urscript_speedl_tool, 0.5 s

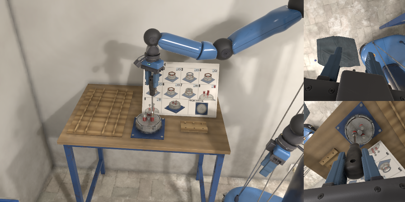R 7 631 1095, 0 100 0, -82 0 58, 31. L 437 776 707, -34 94 -1, 42 17 89, 50. Base. Camera 920, 1 56 83, 100 -1 0

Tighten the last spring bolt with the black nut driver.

speedl(in_tool([-0.003, 0.006, -0.008, 0.01, 0.01, 1.11]), a=5) # right
rq_move(196) # right
speedl(in_tool([0.000, 0.000, 0.000, 0.00, 0.00, 0.00]), a=5) # left
rq_move(120) # left
set_base([0.000, 0.000, 0.000])
